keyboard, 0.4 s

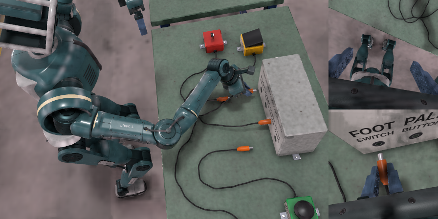R 159 1067 665, 53 85 3, 9 -2 -100, 16. L -195 719 756, 0 100 0, 26 0 -97, 110. Base. Camera 1945, -14 86 49, 99 16 0

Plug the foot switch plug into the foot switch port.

R> d3 f1 x16
